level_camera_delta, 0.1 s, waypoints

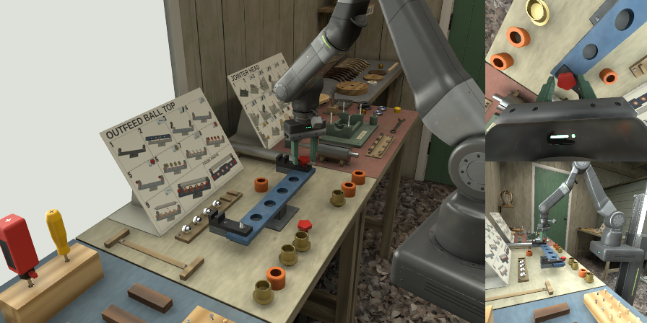R 156 534 1089, 0 100 0, -95 0 -31, 45. Base. Camera 633, -2 44 90, 100 4 0

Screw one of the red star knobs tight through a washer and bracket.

R500500500500490500478 B500499500
